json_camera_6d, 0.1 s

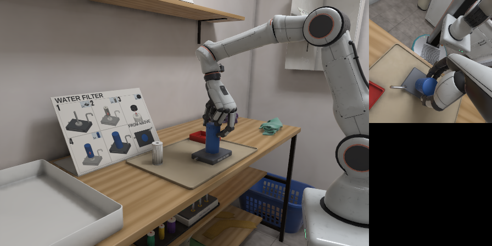R 120 18 1082, -31 83 46, 71 52 -47, 56, tips 21 28 176, 34 105 178, 9 106 178, -14 57 88, -30 57 79. Base. Camera 1240, 2 -97 -25
{"arm": {"position": [0.120, 0.018, 1.082], "rotation": [0.631, -0.175, 0.756, 0.709, 0.524, -0.471], "gripper": 0.056, "thumb": [0.021, 0.028, 0.176], "index": [0.034, 0.105, 0.178], "middle": [0.009, 0.106, 0.178], "ring": [-0.014, 0.057, 0.088], "little": [-0.030, 0.057, 0.079]}, "base": [0.000, 0.000, 0.000]}

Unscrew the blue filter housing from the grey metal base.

{"arm": {"position": [0.120, 0.017, 1.083], "rotation": [0.212, -0.239, 0.947, 0.897, 0.432, -0.092], "gripper": 0.042, "thumb": [0.023, 0.054, 0.171], "index": [0.033, 0.090, 0.175], "middle": [0.008, 0.091, 0.174], "ring": [-0.014, 0.058, 0.084], "little": [-0.030, 0.058, 0.076]}, "base": [0.000, 0.000, 0.000]}
